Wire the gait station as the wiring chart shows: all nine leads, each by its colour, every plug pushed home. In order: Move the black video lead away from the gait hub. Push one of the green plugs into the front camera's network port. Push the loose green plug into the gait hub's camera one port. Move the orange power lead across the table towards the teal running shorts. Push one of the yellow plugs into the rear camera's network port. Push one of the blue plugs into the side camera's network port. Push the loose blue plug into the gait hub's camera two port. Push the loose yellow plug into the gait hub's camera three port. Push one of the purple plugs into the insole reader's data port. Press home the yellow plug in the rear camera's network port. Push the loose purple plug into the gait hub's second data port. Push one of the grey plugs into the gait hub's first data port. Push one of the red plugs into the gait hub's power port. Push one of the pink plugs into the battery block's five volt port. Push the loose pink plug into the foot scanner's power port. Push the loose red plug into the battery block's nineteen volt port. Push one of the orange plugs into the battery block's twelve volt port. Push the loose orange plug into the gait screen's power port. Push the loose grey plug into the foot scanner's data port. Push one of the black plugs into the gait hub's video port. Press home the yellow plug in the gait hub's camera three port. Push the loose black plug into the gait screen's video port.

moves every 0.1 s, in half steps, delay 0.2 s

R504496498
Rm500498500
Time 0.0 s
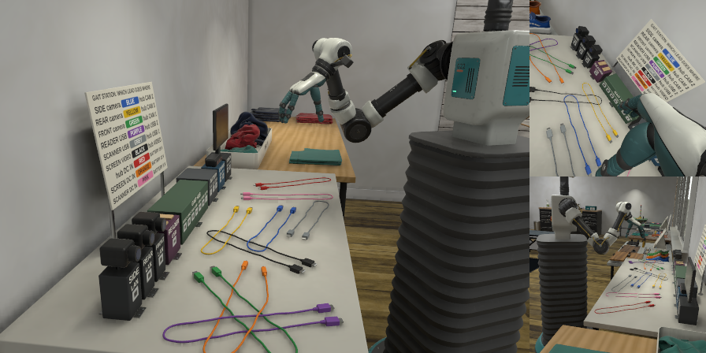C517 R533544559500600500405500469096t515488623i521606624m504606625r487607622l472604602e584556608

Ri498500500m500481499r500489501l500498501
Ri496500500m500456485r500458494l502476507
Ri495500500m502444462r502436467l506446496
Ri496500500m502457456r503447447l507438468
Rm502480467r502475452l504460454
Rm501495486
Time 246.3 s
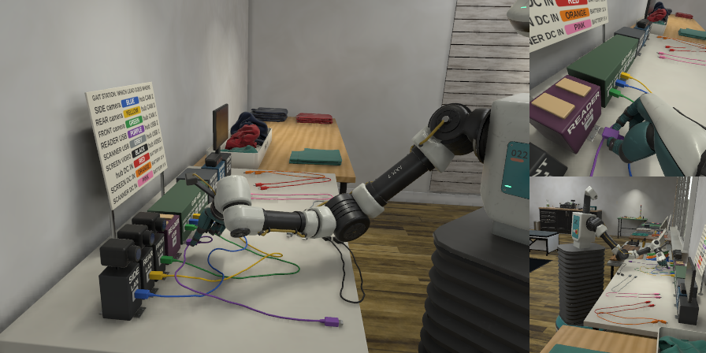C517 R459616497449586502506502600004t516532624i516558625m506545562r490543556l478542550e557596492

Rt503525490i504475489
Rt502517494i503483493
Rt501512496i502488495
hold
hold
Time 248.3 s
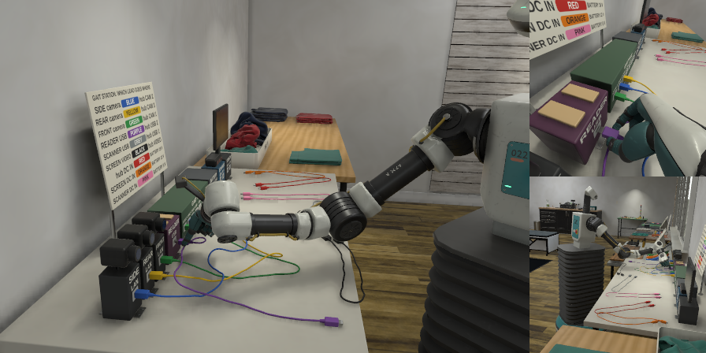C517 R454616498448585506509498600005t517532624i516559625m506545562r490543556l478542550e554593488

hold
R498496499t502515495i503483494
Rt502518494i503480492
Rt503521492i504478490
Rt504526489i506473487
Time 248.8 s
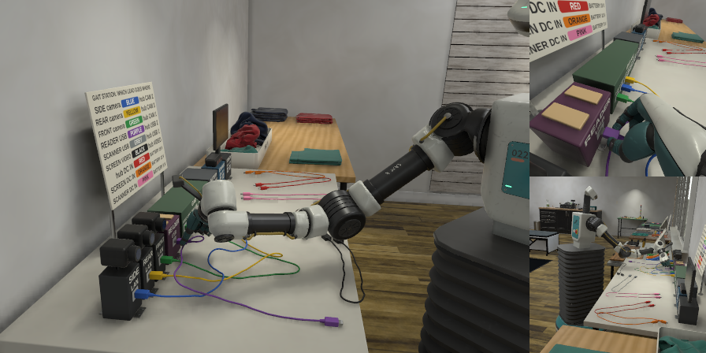C517 R453616499449586506509498600004t515533624i516559625m506545562r490543555l478542550e553592487

R499498497500502500500t504530486i506469484
R497498494499504502500
R494498494499506502500
R490498494499506502500t505529487
R487498495500506500500
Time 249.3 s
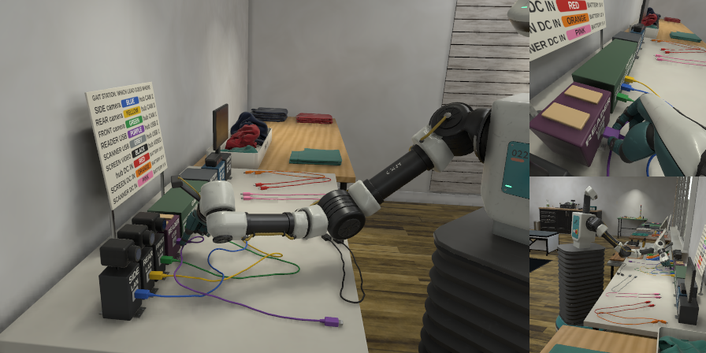C517 R453616498449585508512498599003t515534623i516559625m506545562r490543555l478542550e552591486

R484498496500504500500
R481498496499504502500
R482500495499504502500
R486500492499506502500
R486498492499508502500t505529487
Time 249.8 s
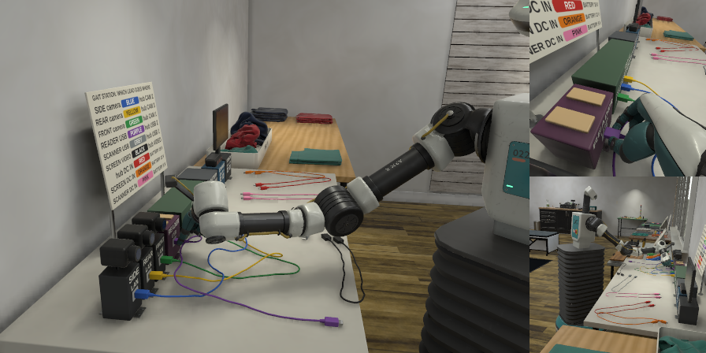C517 R451616498450586510517498598003t513534623i516559625m506545562r490543556l478542550e549588482

R488498493
hold
hold
R502498497
R512496500
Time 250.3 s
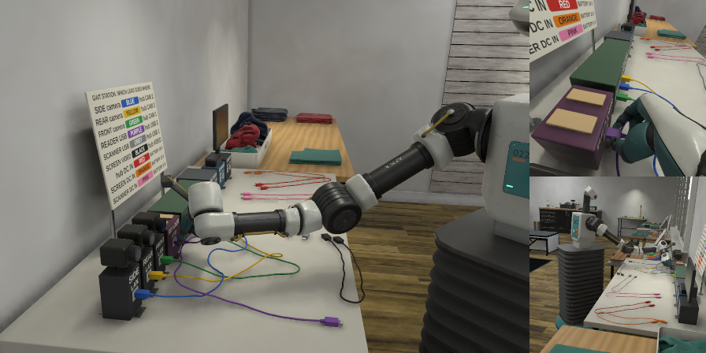C517 R450616498451586513522498597002t511536623i516561625m506545562r490543555l478542550e547585479

R512496500
hold
Rt504522491i504474488
hold
Rt503519493i503478491
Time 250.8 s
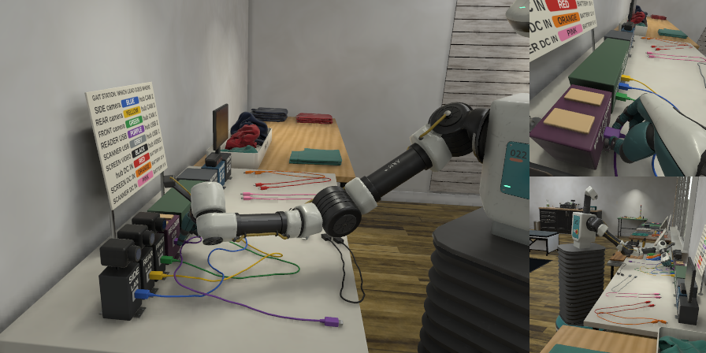C517 R451616498450586512521499598003t514535623i517560626m506545562r490543555l478542550e549587481

Rt500507498i500492498
R504494498t500499500i500501500
Rt500497500i500503500
R505494499t500496500i500505500
R505490499t500494500i499505499m500499505r500498504l500499503
R507486499t501496501m500499504r500499503
R516476500500490496500i499501500m500498508r500498507l501498506
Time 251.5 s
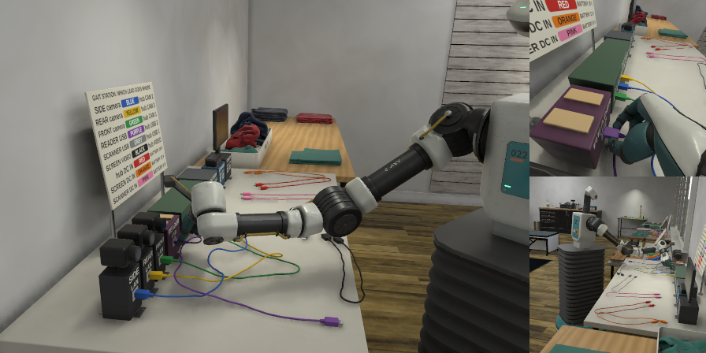C517 R451616498450586512521499598008t514532623i516564626m506545562r490543555l478542550e549587481

R527464501501476487500m500499506r500499504l500499503
R534458501502460476500m500500505
R532458496503446470500m500501504r500500502l500500502
R524466482506436469500m500500502r500500502
R514474467506434469500m500500502r500500502
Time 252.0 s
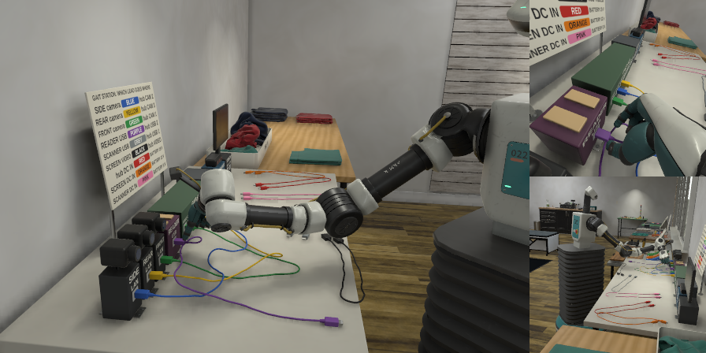C517 R456610498456590505505497600012t514527624i515567626m506543571r490540562l478540556e552591488

R504484456507432472500r500500502l501500502
R495488451509434475500r500500502
R492492445508442482500
R492494445505456487500
R496496463503474495500
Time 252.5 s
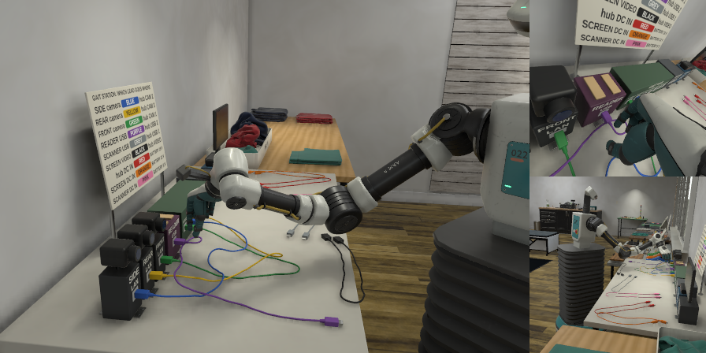C517 R460605489483598494447496585012t514528624i515567626m506543574r490540565l479539559e552591493

R499496486
hold
hold
R504496500500500500500
hold
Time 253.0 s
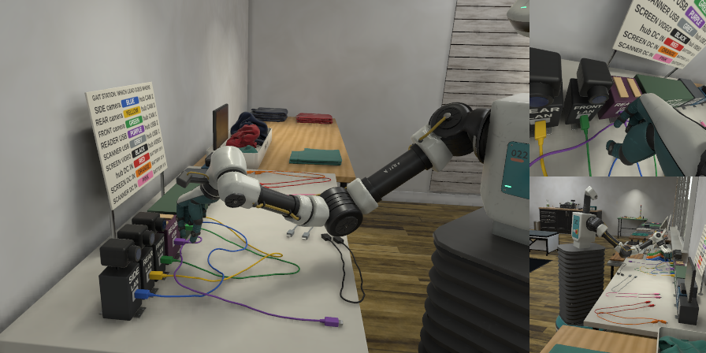C517 R458605481490599494430497571012t514528624i515567626m506543574r490540566l479539559e552591489

B495495500
B487488502
B481483504
B479481504
B483484503
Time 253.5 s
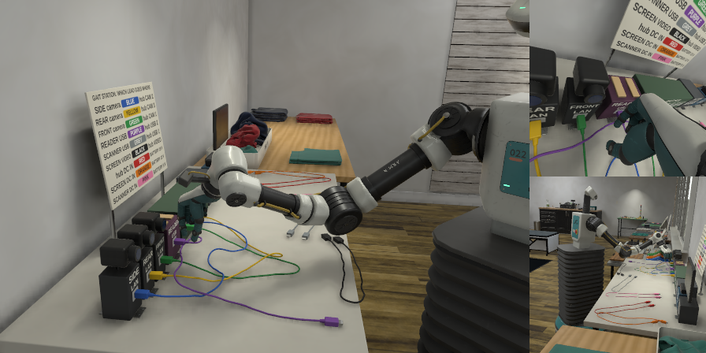C517 R459605484490599494430497571012t514528624i515567626m506543574r490540566l479539559e552591492

B491492501
hold
hold
hold
hold
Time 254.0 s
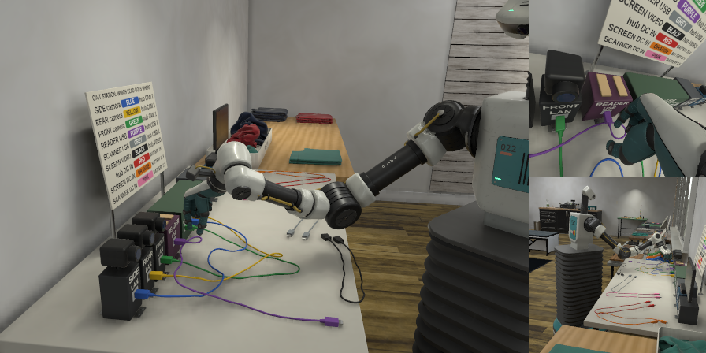C517 R461605491490599494429497571012t514528624i515567626m506543574r490540566l479539559e553591500

hold
hold
hold
hold
hold
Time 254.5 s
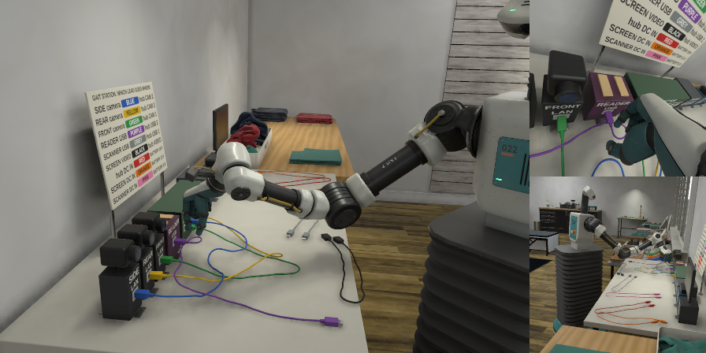C517 R460605491490599494429497571012t514528624i515567626m506543574r490540566l479539559e553591500

hold
R530482483505484496500
R557470465509466492500
R567464455517450487500
R564466456521440484500
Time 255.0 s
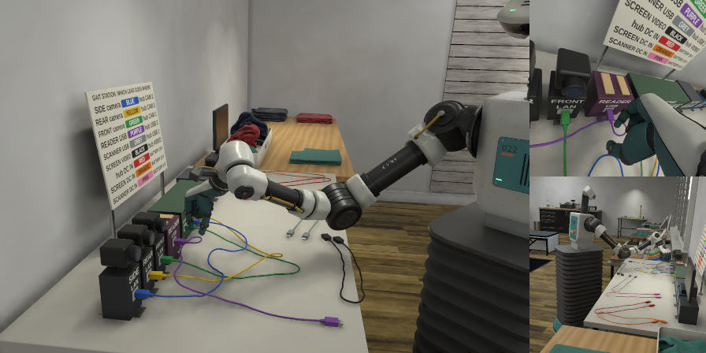C517 R466602488493600496422497562012t514528624i515567626m506543574r490540566l479539559e555593501

R562468455522434485500
R561470454521434487500
R555472448521434491500
R543476441521432496500
R511490437519434499500
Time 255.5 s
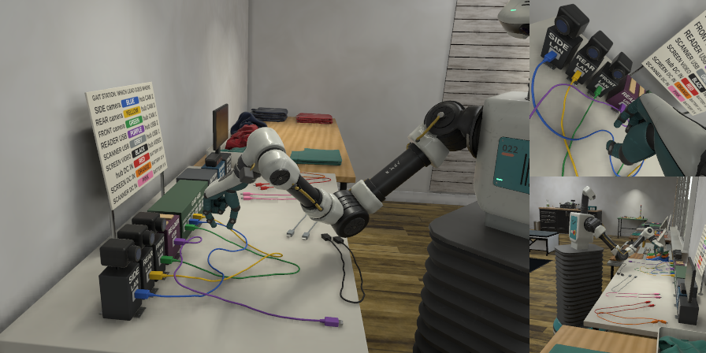C517 R480595478502599513401500515012t514528624i515567626m506543574r490540566l479539559e558596500

R477504439517434503500
R453518450519432506500
R444524461519434511500
R440524468517434514500
R441524471516434516500
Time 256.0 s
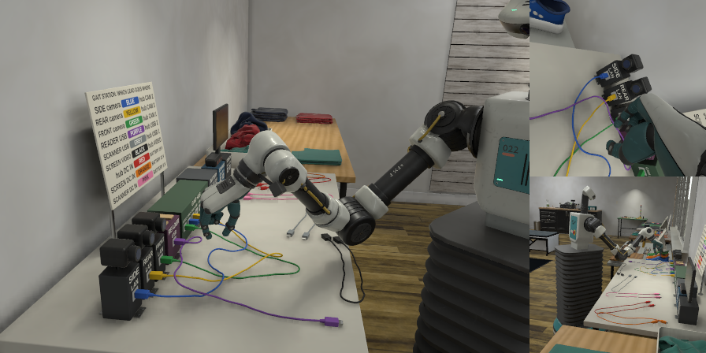C517 R476596464486595529411501455012t514528624i515567626m506543574r490540566l479539559e560598491

R440526473516434521500
R441528474515436522500
R441530478514440524500
R440532484510442527500
R450538495507448525500
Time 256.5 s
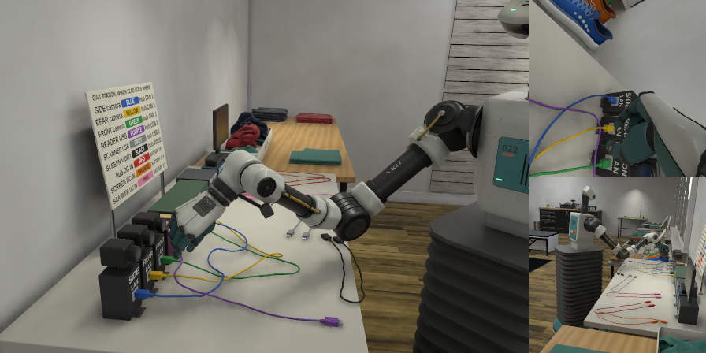C517 R459604455455586525451500413012t514528624i515567626m506543574r490540566l479539559e557595492

R460542505504456521500
R474542508503470515500
R487536506502484508500
R496522502501492503500
hold
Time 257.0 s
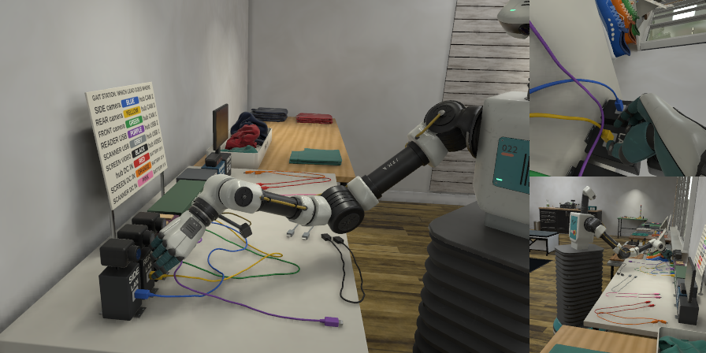C517 R447615454434575509487500401012t514528624i515567626m506543574r490540566l479539559e554592497

hold
hold
Rt500505500i500494500
hold
Rt500505500i500493500
Rt501499500i501493500
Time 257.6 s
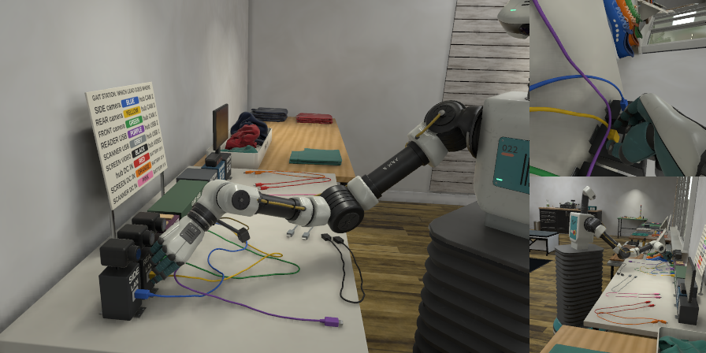C517 R446617454434574508489500401008t515530625i515563626m506543574r490540566l479539559e554592497

Rt500498500i501493500
Ri501493500
Rt501513497i502488496m500500499r500500499
Rt503526492i504479490m500500497r500500497l500500498
Rt504535486i506472484
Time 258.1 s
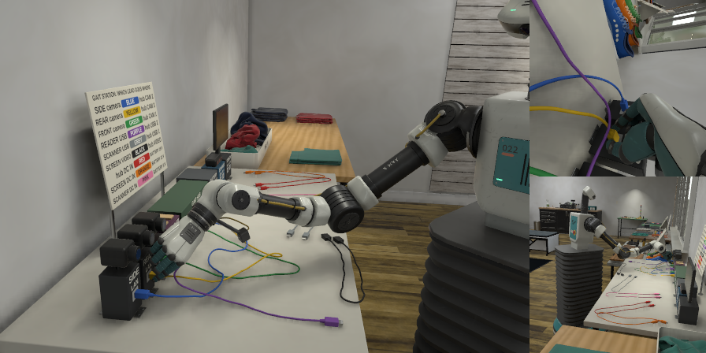C517 R447617454434574507489500401006t515528625i516556627m506543574r490540566l479539559e554592497

Rt504533486m500500497r500500497l501500497
Rt504533486i506470484m500500497r500500497
Rm500500497l501501498
Rm500500497r500500497l500500498
hold
Rm500500497r500501497l500500498
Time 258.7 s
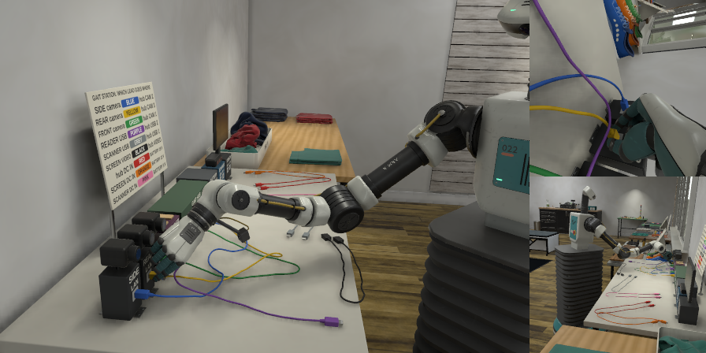C517 R446617454434574508489500401002t515532625i516555626m507544568r490540560l479540555e554592497

hold
hold
R505494496m500501497r499501498l500501498
hold
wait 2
R504496500500496500500t505538482i507465480r500502499l500501499
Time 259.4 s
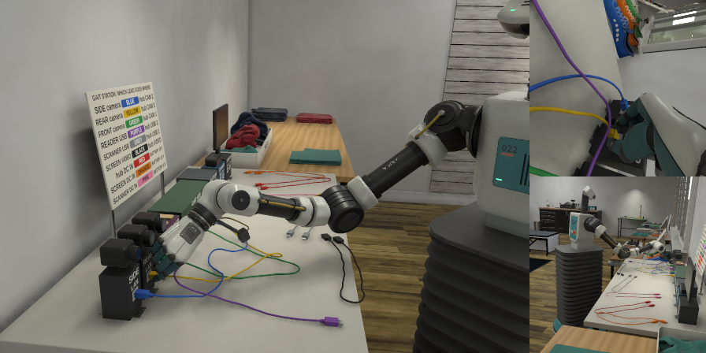C517 R446617454434574508489500401003t515532625i516555626m507545563r490542557l478541552e554592497

R503496502500494500500t506539480i508464478
R501496503500494500500
R496496502500494500500
R494496503
R491496504499496502500
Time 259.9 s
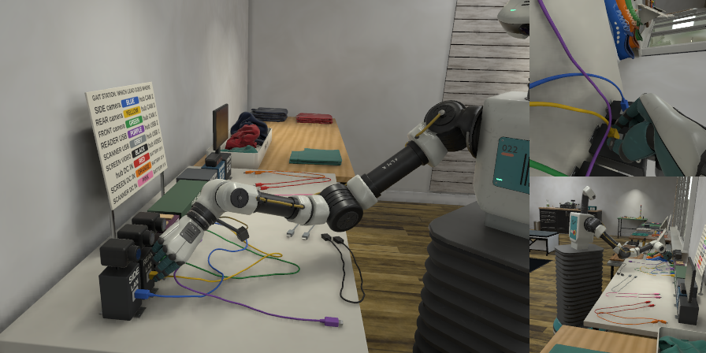C517 R446617454434575505493500400002t516533624i516556626m507545563r490543556l478542551e553591498

R490496506499496502500
R490496506502496501500t503538481
R491496508502492501500
R490496510499490502500
hold
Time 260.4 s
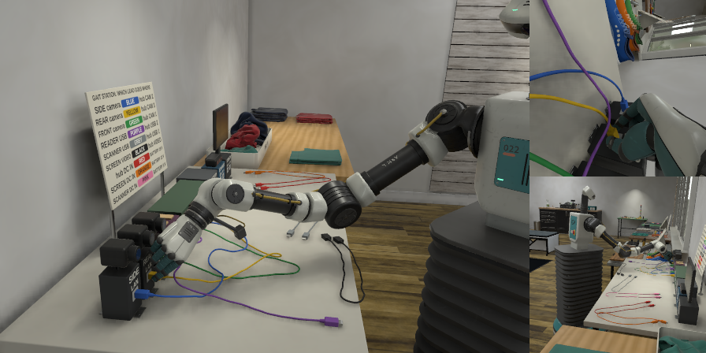C517 R446617454434575502498500400002t518534624i516556626m507545563r490543556l478542551e552589498

Rt501537481
hold
hold
R498498503502514501500
R504496500503524502500t500536482i508462477
R505496499501518503500
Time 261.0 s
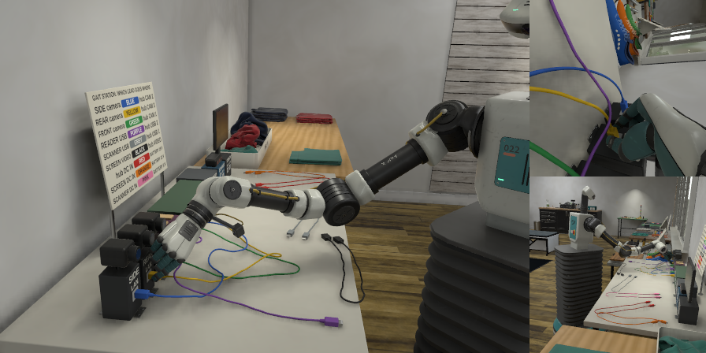C517 R446616455434575500500499400001t518534624i516557626m507545563r490543556l478542551e551588499

R503496502501508503500
hold
hold
R500494500t502528488i505469484
Rt501510497i502489496
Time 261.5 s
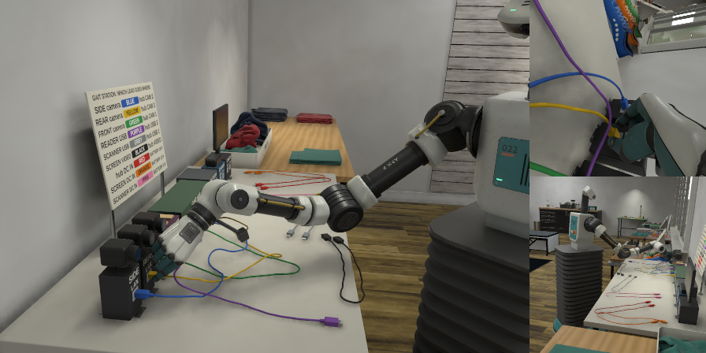C517 R446617454434574507489500401002t515534624i516557626m507545563r490543556l478542551e554592498

R500494500t500499500i500501500
R500492500t500497500i499503500
R503490499t500495500i499505500
R507486499500500500500t499491500i498510499m500501503r500498504l500498504
R521472500499500495500t500493500i499508499m500499504r500499503l500499503
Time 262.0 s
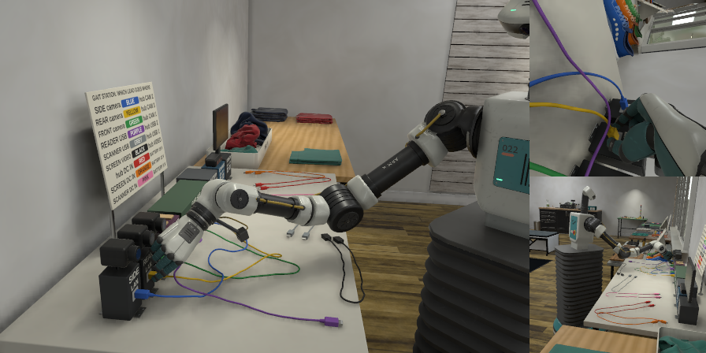C517 R446616454433574507489500401006t515531624i516560626m507545563r490543556l478542551e554591497

R536458497496500486500t500498500i499505499m500499508r500498507l501498506
R560450484494500474500i500500499m500500505r500499504
R582454469490498462500i500499500m500501504l500500503
R596468449487498454500m500500502r500500502l500500502
R599486435487500451500m499500502r500500502l501499502
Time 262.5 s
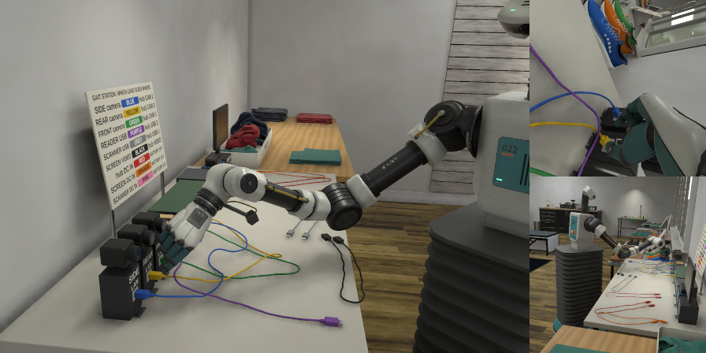C517 R455608452444583505489498401015t515526624i515568625m507544570r490541562l479540557e554591500

R599498427488500449500m499500502r500500502l501499502
R595502430488500452500m500500502r500500502
R586502438490500462500m500500502l500500501
R574500448493498473500r500499501
R546500468496498484500m500500501r500499501
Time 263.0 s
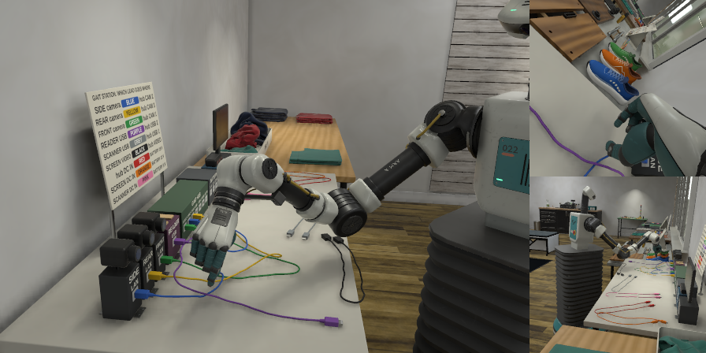C517 R481607435482598494487492401014t515526624i515567625m506544573r490541565l479539559e555593494

R519498488499500495500
hold
hold
hold
hold
B498498500
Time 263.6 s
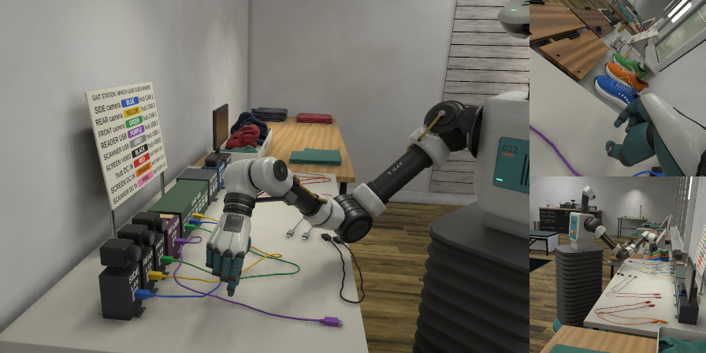C517 R489608430492599492487491401014t515526624i515567625m506544574r490540566l479539560e558596491

B492492500
B484485499
B477478499
B473473499
B472472499
B474475499
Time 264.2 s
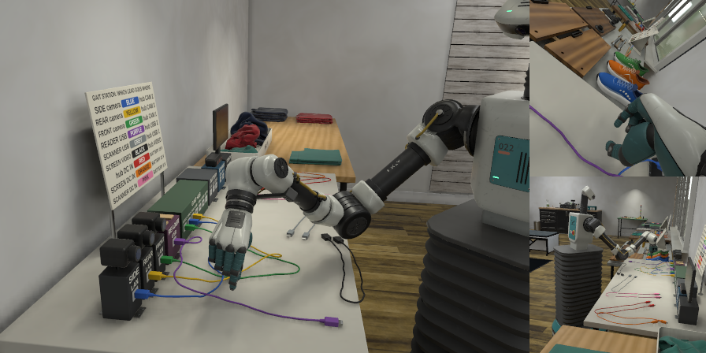C517 R490608438491599492487491401014t515526624i515567625m506544574r490540566l479539560e559596500

B478479500
R502496492 B486487500
B494494500
hold
hold
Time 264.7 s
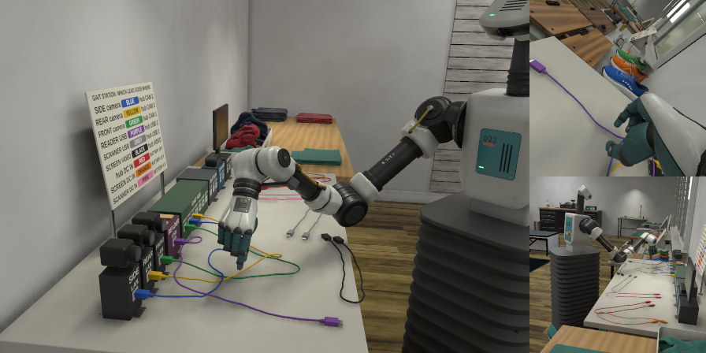C517 R493607456491599491486490401014t515526624i515567625m506544574r490540566l479539560e561595516

hold
hold
hold
hold
hold
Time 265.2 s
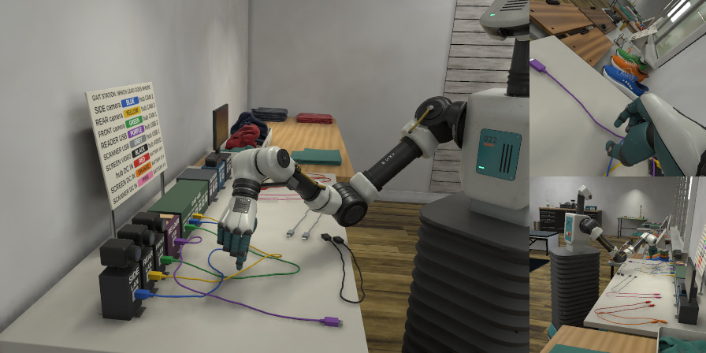C517 R492608455492599492486491401014t515526624i515567625m506544574r490540566l479539560e561595516

R507496495501500498500
R534498476500500488500
R563502453498498478500
R584506437497498464500
R592506431499498453500
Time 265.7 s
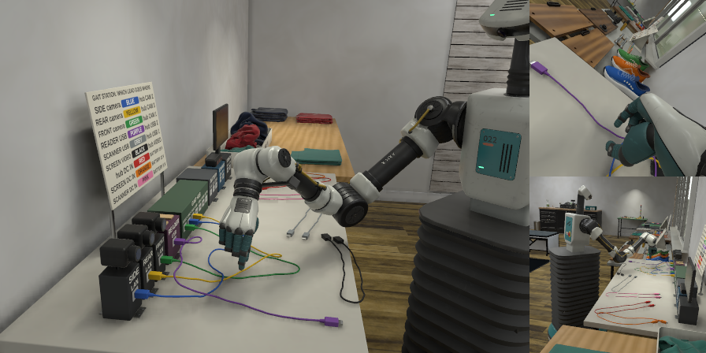C517 R495608454495600492486491401014t515526624i515567625m506544574r490540566l479539560e562596515

R594510427499498449500
R592516431499498449500
R582524445501500454500
R568530461501500462500
R552534477500500475500
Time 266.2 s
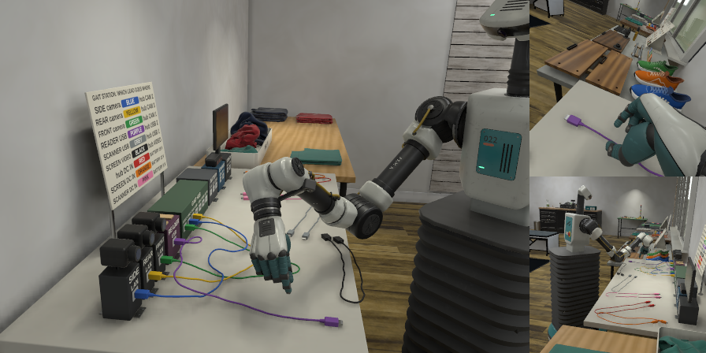C517 R520611436534593491485496401014t515526624i515567625m506544574r490540566l479539560e568599501

R536532489500500488500
R521520496
R508504498500500500500
hold
hold
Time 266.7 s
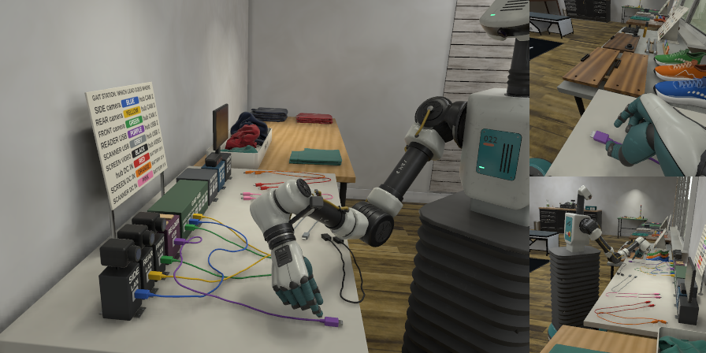C517 R532619430552585492485500401014t515526624i515567625m506544574r490540566l479539560e574602498

hold
hold
R502498501
R501498503
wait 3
R514504496
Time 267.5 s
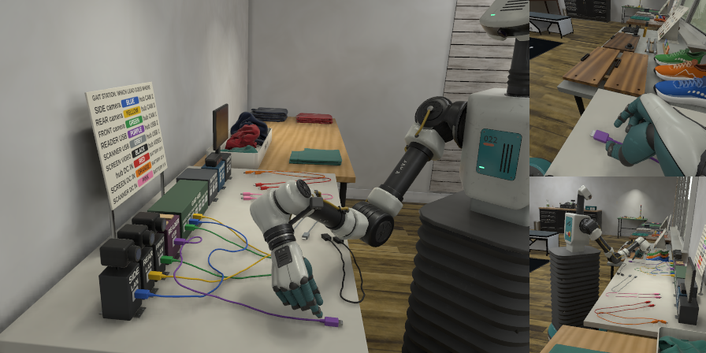C517 R532619431552585492485500401014t515526624i515567625m506544574r490540566l479539560e574602498

R525512493
R529520494
R524522495
R514522496
R505516499
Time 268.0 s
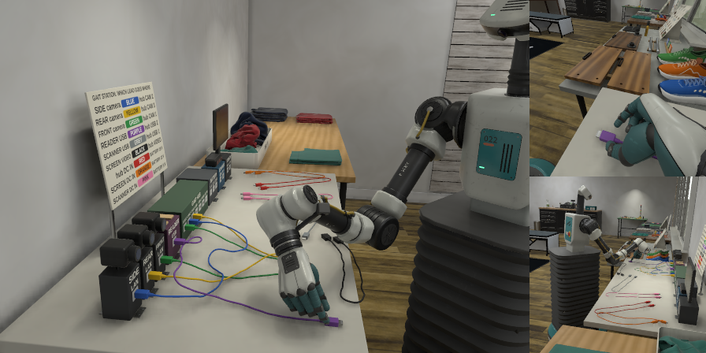C517 R536623430552585492485500401014t515526624i515567625m506544574r490540566l479539560e577604498

R503508499
hold
Rt500501500i500498500
Rt500507498i501492498m500500499r500500499l500500499
Rt501514497i502486496m500500497r500500497l501500497
Rt502523493i504478492
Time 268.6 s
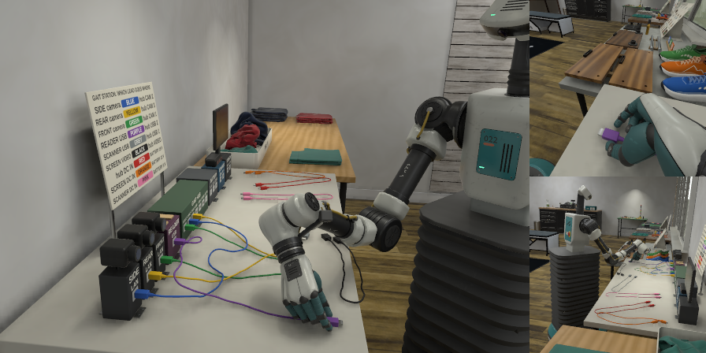C517 R537626429552585492485500401012t516527624i515565625m506544574r490540566l479539560e579605498

Rt502522492i503480492m500500497r500500497
Rt501512496i501488496m500500497r500500497l501500497
R502492501t501508498i500492498m500500497
R502470501503502499500m500500497r500500497
R500444504506508497500m500500497r500500497l500500498
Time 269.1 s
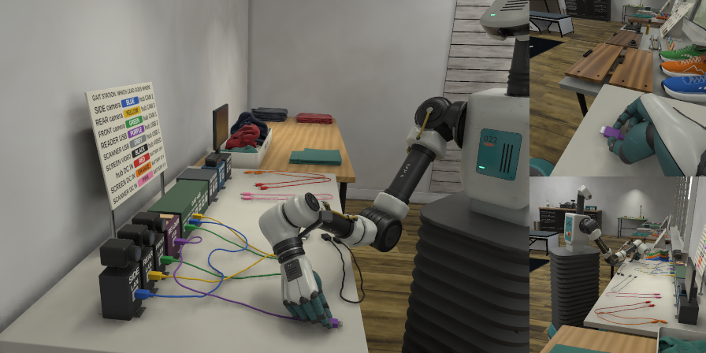C517 R537626429552585492485500401004t515533623i516560624m506544569r490540561l479539555e579606498

R492424523515520495500t501510497i501489496m500500497l500500498
R482422547523528492500t501512497i501487496m500500497r500501498l500501498
R475438564522526494500t501515495i502484494m500500497r500501498
R473462567518520497500t502519494i503482493l500501499
R483484546511510497500t503522492i504480492m500501498r500501499l500501499
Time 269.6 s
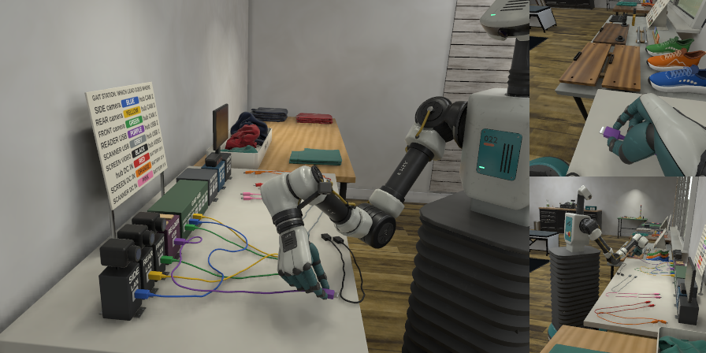C517 R534610438555583494468514406004t515533623i516560624m507544565r490540558l479540552e574603502

Rt502514495i502487495r499501499l500501499
Rt501510497i501489497
R504496498500500500500i500489496r499501499l500501499
R503496499r500502499
hold
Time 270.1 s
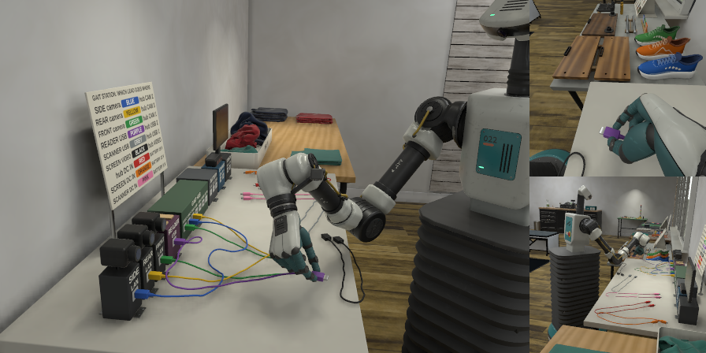C517 R531608444556583495464519409004t515533623i516560625m507545562r490541556l478541551e571602506

B504503500
B512511500
B520519501
B523521501
B519517501
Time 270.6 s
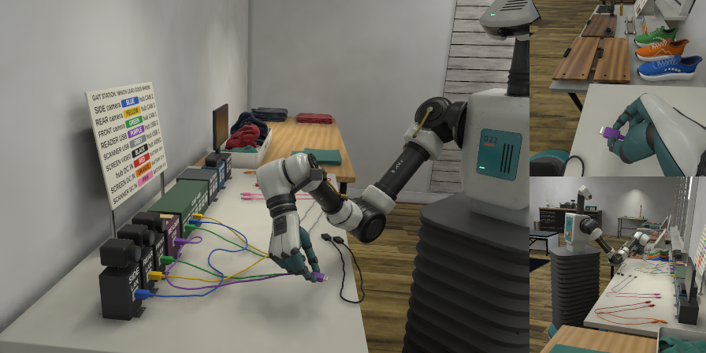C517 R530608441556583495464518409005t515533624i516560624m507545562r490543556l478542551e571602503

hold
hold
hold
hold
hold
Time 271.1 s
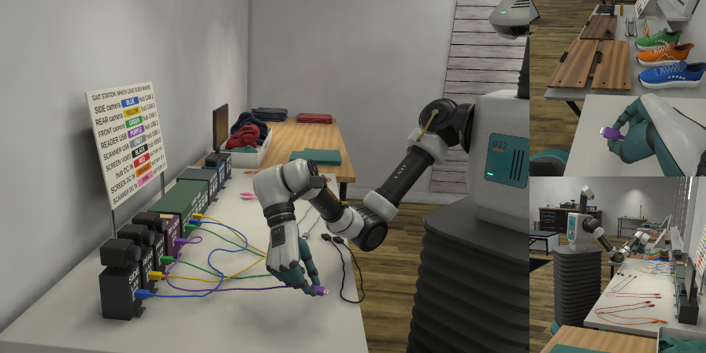C517 R529608431556583495464519408005t515533624i516560624m507545562r490543556l478542551e569602494

hold
hold
hold
hold
hold
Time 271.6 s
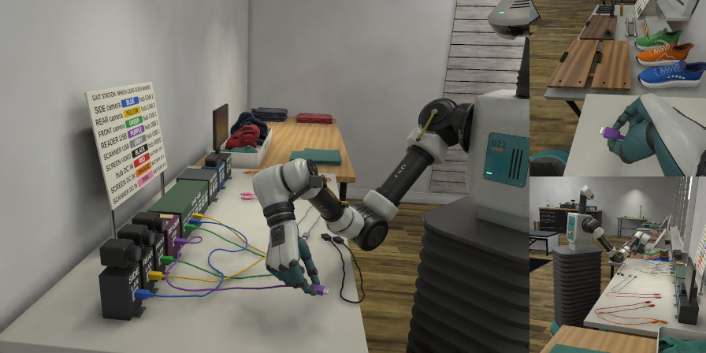C517 R529608431556583495464519408005t515533624i516560624m507545562r490543556l478542551e569602493

hold
R476494530500514500500
R447488564499528502500t502512497
R431486589505546503500t503513496i502488496
R428486595510558503500t502512497i501490497
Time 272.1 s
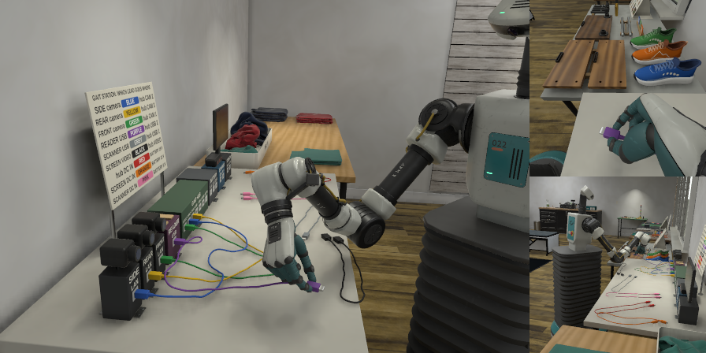C517 R526608435555583492458519411005t515533624i516560624m507545562r490543556l478542551e568602497

R425486595511564504500i502490497
R423484594510566506500
R425484595510568506500
R429484593510568506500t501512496i502487495
R426484594509570508500t501510496i501488496
